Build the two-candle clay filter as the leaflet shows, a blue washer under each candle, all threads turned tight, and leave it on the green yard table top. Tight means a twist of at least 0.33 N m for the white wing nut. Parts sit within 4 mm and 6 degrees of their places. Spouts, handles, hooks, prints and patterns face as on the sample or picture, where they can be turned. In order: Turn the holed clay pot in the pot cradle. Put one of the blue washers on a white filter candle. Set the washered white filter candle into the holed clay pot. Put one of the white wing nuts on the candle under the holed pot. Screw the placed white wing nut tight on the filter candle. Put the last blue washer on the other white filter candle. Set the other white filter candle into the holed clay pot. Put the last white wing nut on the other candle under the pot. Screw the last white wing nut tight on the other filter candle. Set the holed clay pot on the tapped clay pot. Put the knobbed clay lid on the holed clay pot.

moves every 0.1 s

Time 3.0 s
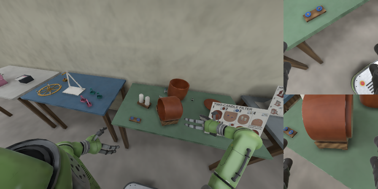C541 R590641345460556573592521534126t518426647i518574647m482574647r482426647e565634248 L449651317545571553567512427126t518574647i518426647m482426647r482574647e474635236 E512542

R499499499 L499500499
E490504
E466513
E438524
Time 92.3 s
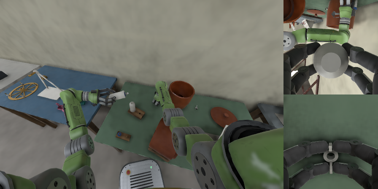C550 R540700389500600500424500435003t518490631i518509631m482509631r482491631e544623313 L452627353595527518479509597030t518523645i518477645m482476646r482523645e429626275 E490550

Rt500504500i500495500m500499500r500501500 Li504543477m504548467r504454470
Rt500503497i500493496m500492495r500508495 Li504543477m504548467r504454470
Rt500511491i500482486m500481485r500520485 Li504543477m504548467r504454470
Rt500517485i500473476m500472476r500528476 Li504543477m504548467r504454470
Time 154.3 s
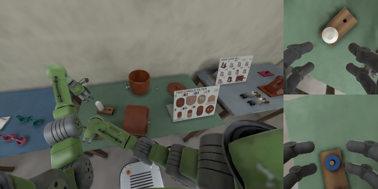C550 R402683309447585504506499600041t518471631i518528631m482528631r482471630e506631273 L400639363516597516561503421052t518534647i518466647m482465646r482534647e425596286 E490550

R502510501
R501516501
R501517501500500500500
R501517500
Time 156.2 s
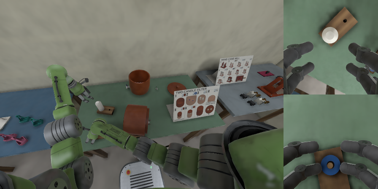C550 R403694310447585504506500600027t518477631i518520631m482520631r482479630e505632274 L400639363516597516561503421052t518534647i518466647m482465646r482534647e425596286 E490550

Rt500503500i500495500m500495500r500505500
Rt500504500i500495500m500500499r500499500
Rt500504500i500495500r500500499
Rt500504500i500495500m500500499
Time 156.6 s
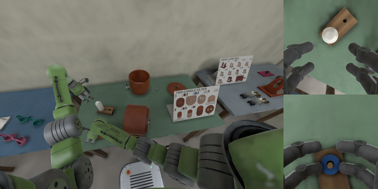C550 R403694310447585504506500600017t518481631i518515631m482520631r482479631e505632274 L400639363516597516561503421052t518534647i518466647m482465646r482534647e425596286 E490550

Rt500504500i500495500
Rt500504500i500495500
Ri500495499
Rt500503499i500494499
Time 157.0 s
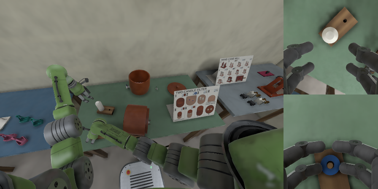C550 R403694310447585504506500600007t518486631i518509631m482520630r482479630e505632274 L400639363516597516561503421052t518534647i518466647m482465646r482534647e425596286 E490550

Rt500503500i500495500
Rt500503500
Rt500503500
Rt500503500
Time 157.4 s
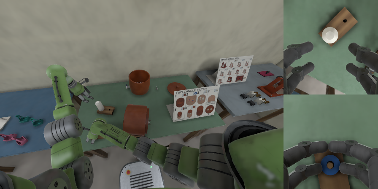C550 R403694310447585504506500600000t518490631i518505631m482520630r482479630e505632274 L400639363516597516561503421052t518534647i518466647m482465646r482534647e425596286 E490550

Rt500503500
Rt500503500
Rt500504499
Rt500504499
hold
Rt500500498i500495497m500497499r500503499
hold
Rt500501498m500496499r500504499
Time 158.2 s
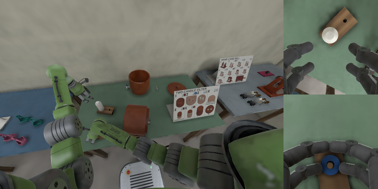C550 R403694310447585504506500600000t518492630i518505631m482520630r482479630e505632274 L400639363516597516561503421052t518534647i518466647m482465646r482534647e425596286 E490550

hold
Ri500496498
Rt500502499
hold
hold
hold
Ri500497498
Rt500501499
hold
hold
hold
hold
hold
hold
hold
hold
Ri500498499
Rt500501499
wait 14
R501498500
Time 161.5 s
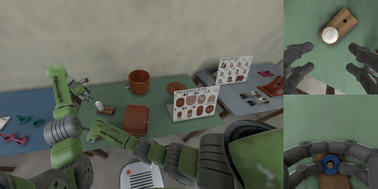C550 R402694310447585504506500600000t518491630i518504630m482519630r482480631e505631274 L400639363516597516561503421052t518534647i518466647m482465646r482534647e425596286 E490550

R501495500
R501491499
R501486499
R503480502499500501500 L501499499500499500500
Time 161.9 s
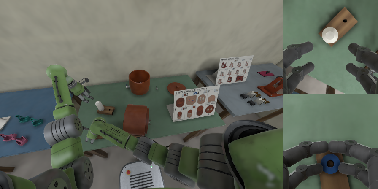C550 R403691310447585504506500600000t518491630i518504630m482519630r482480630e505631274 L400639363516597516561503421052t518534647i518466647m482465646r482534647e425596286 E490550

R507474506497500503500 L502501499
R513468512495500506500 L502504501499498501500
R519464518493499508500 L503506502498497502500
R523460523492499511500 L504507503498496503500
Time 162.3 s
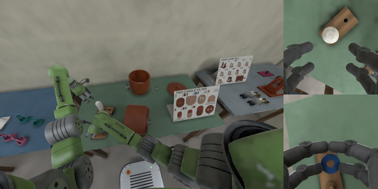C550 R407679315441581498506506600000t518491630i518504630m482519630r482480630e511632276 L400641364515598515563502423052t518534647i518466647m482465646r482534647e425596287 E490550

R526459524491499512500 L505509503498496503500
R528458524491499513500 L504509502498495502500
R529458524491499513500 L503509502498495502500
R529458523492500513500 L503508502498495502500
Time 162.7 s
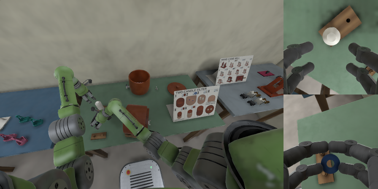C550 R417661325427568488503520598000t518491630i518504630m482519630r482480630e519632280 L401645365511599513568502427052t518534647i518466647m482465646r482534647e426598288 E490550

R530458522492500513500 L504509502498496502500
R531459521492499514500 L504509502498496502500
R532460521492499515500 L504508502498495502500
R533460521492500515500 L504508502498495503500
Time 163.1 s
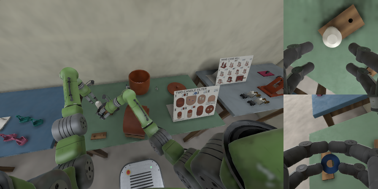C550 R430643334416550481497530595000t518491630i518504630m482519630r482480630e526631284 L402649366507599510573501432052t518534647i518466647m482465646r482534647e427599289 E490550

R534461520492500515500 L504508502498495503500
R535462519492500516500 L504508502497495502500
R536463519492501517500 L504509501497495502500
R536463518492501517500 L505508502498495502500
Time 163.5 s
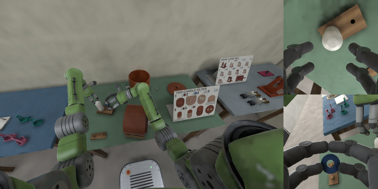C550 R442629341408531478491539592000t518491630i518504630m482519630r482480630e532630287 L403652367504600507577501436052t518534647i518466647m482465646r482534647e429599291 E490550

R536464517492501517500 L504508501497495502500
R536464517492501517500 L504507502497496502500
R535466516493501516500 L504507502497496502500
R529472512494500514500 L504506501497496501500
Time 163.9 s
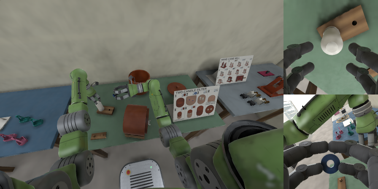C550 R458611349402503478482546587000t518491630i518504630m482519630r482480630e538629290 L405657369501600502582501442052t518534647i518466647m482465646r482534647e429599294 E490550

R522479508496500511500 L502504500498497501500
R512488504498500506500 L501501500
R504495500499500502500 L501499499500499500500
hold
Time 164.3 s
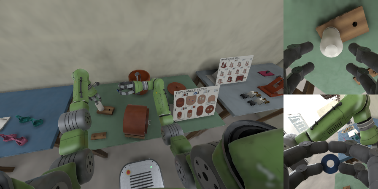C550 R464605352403492478477548585000t518491630i518504630m482519630r482480630e539629292 L405658369500600500583500445052t518534647i518466647m482465646r482534647e430598295 E490550

hold
R500500499
hold
R500500499
R499500499
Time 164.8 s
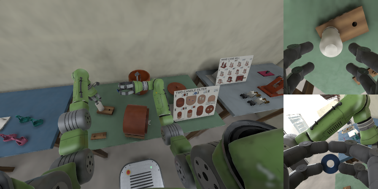C550 R464606352403492478477548585000t518491630i518504630m482519630r482480630e539629292 L405658369500600500583500445052t518534647i518466647m482465646r482534647e430598295 E490550

hold
hold
hold
hold
hold
hold
hold
hold
hold
hold
hold
hold
hold
hold
hold
hold
Ri500497499
hold
hold
Rt500502499i500497498
hold
hold
hold
hold
Ri500498499
hold
hold
hold
Ri500498498
hold
hold
hold
hold
Ri500498499
hold
hold
hold
hold
hold
hold
Rt500501500
hold
hold
Rt500501499
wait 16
Ri500497499
Rt500502500
hold
Rt500502499
hold
hold
hold
L501506499
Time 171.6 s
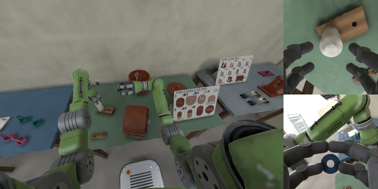C550 R464606352403492478477548585000t518491630i518504631m482519630r482480630e539629292 L405658369500600500583500445052t518534647i518466647m482465646r482534647e430598295 E490550

Ri500498498 L501514499
L501522499
Rt500501499 L501525500500501500500
L501525499
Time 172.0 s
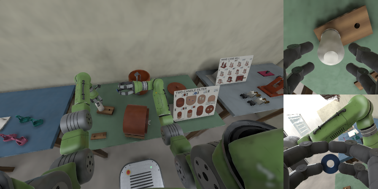C550 R464606352403492478477548585000t518491630i518504630m482519630r482480630e539629292 L405666369500600500583499445052t518534647i518466647m482465646r482534647e430601296 E490550

L501521499
L501515498
L501508499
hold
